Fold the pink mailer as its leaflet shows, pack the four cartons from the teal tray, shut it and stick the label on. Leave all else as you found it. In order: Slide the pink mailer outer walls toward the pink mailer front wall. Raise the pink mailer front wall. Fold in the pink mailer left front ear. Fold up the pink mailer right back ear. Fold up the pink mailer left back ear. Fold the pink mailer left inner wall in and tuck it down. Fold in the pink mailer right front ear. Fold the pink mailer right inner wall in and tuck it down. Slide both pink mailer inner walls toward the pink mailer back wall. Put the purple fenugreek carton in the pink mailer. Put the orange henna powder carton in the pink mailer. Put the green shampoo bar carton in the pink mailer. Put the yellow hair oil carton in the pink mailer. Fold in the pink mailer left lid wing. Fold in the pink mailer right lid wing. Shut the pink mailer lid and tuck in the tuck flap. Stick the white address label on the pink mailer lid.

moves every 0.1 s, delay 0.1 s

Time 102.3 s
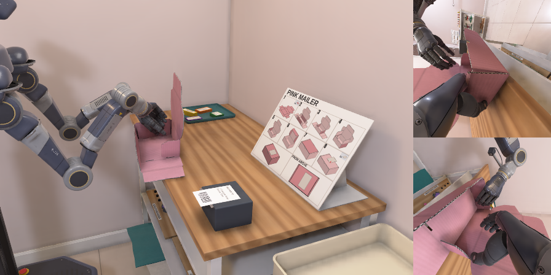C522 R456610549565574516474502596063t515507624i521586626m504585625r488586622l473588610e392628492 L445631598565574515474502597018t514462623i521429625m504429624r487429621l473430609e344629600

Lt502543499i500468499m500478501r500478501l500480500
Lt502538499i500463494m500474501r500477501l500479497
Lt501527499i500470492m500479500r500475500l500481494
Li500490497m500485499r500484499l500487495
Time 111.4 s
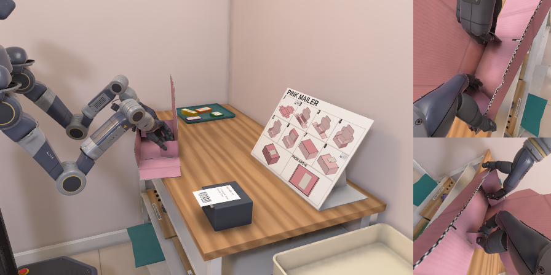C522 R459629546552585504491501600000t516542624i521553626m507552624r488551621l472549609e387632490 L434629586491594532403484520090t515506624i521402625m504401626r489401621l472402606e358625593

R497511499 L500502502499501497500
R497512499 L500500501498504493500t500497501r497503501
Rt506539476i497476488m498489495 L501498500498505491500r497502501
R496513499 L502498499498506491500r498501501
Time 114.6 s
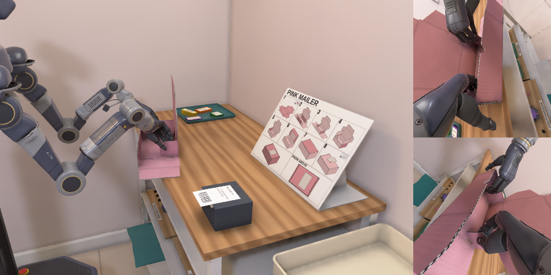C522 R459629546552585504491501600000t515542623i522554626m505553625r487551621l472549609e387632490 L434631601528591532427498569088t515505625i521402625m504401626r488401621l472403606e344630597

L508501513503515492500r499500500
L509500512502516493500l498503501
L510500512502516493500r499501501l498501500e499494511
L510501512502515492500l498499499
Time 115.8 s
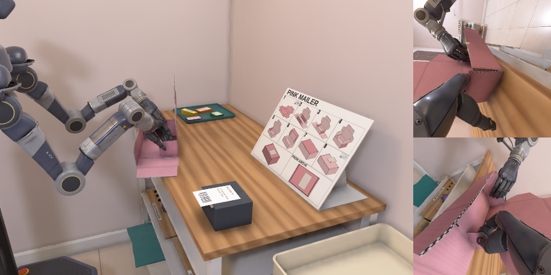C522 R458629547552585504490501600000t515542623i522554626m505553625r487552621l472549609e387632490 L447630609566575509483503599090t515505625i521399624m504401625r487402621l472400605e349623607

Li499504502r500499500
hold
Li500506501
L499502504t500497500i501501501m500501500r500505500l500502501
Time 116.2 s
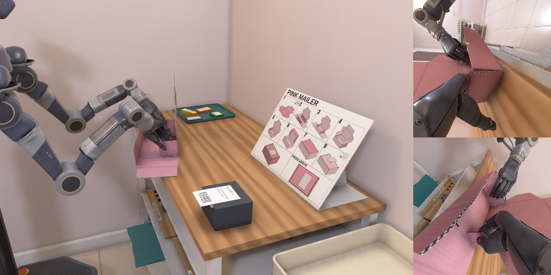C522 R458629547552585504490501600000t515542623i522554626m505553625r488552621l473549609e387632490 L447630609566575510483502599089t515505625i520400626m504402625r487401621l472401605e349623607

L501503500500503499500t500496500i501500500r500506500l500503501
L503505496500506499500t500496500m501500500r500506500l500503501
L504506494t500496500i500501500m500499500r500506500l500502501
L505506493t500496500i500499500r500506500l500504502
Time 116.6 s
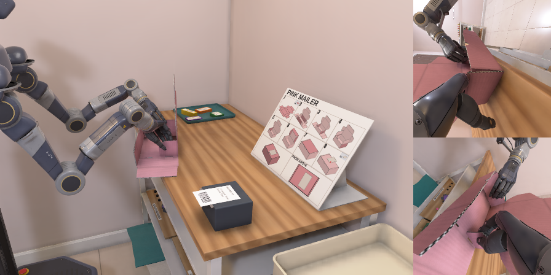C522 R458629547552585504490501600000t515542623i522554626m505553625r488551621l473549609e387632490 L448631608566574506488502599085t515500625i521399625m504402625r487408621l472404606e350622608

L506506493500501500500i500499500r500506500l500513503
L506505493t500497500r500506500l500503501
L506504492t500497500r500505500l500504501
R500512498 L506503493t500497500r500505500l500505500
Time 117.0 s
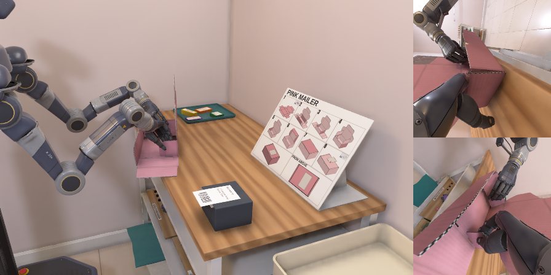C522 R458629547552585504490501600000t515542623i522554626m505553625r488551621l473549609e387632490 L450632605566575505489503599082t515496625i521398625m504401625r487415621l472410609e351622607

R501508498498500505500 L504502496t500497500r500505500l500507500
R502504498498500507500 Lt500497500r500505500
R502500499499500507500 Lt500497500r500500501l500504500
R502497499499500506500 Lt500497500r500499500l500506500
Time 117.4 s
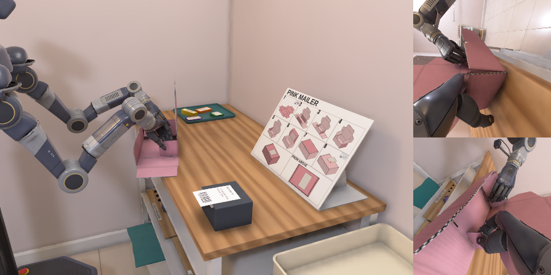C522 R458628547547588503490502599000t516542623i522554626m505553625r488551621l473549608e390630491 L451633604566575506489503599078t515493625i521398625m504401625r487418621l473418609e351622606

R501498499499500504500 Lt500497500l500506500
L499500499t500497500l500505500
Lt500497500l500505500
Lt500497500l500506500
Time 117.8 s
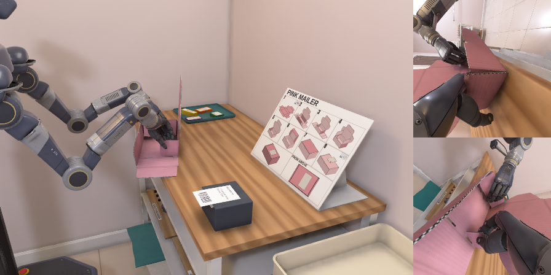C522 R459627547544590503490502599000t516542623i522554626m505553625r488552621l473549608e391628492 L452633604566575506489503599075t515490625i521398625m504401625r487416621l473425609e351622606

L499500499499500499500t500497500
L499500500498500499500t500497500l500505500
L499500500498500500500t500497500l499500500
L499500500498500500500
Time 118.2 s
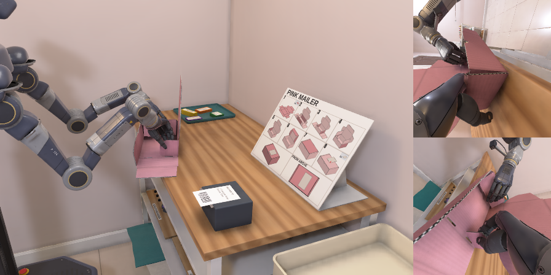C522 R459627547544590503490502599000t516542623i522554626m505553625r488552621l473549608e391628492 L451633604567575504489505599072t515486625i521398625m504401625r487416621l472430609e351622606

L500500500498500499500t500497500l500499500
L500500501498500499500
L499500500498500500500t500497500
L499500500498500500500t500497500
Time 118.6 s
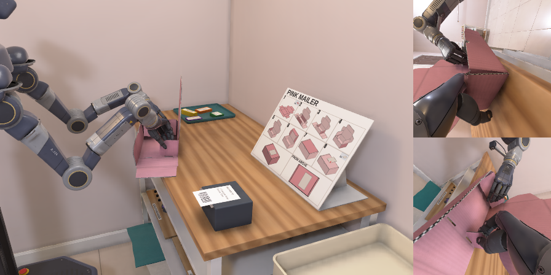C522 R459627547544590503490502599000t516542623i522554626m505553625r488552621l473549608e391628492 L451633604567574502489508599069t515484625i521398625m504401625r487416621l472428609e351622606

hold
Lt500498500
Lt500497500
L499500500501500500500
L499500500502500500500
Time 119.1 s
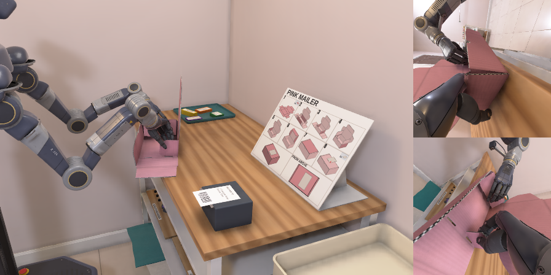C522 R459627547544590503490502599000t516542623i522554626m505553625r488552621l473549608e391628492 L451633604567575502488508599065t515480625i521398625m504401625r487416621l472428609e351622606

Rt505538476i497475487m500488493 L500500500502500500500t500497500
hold
hold
Lt500497500
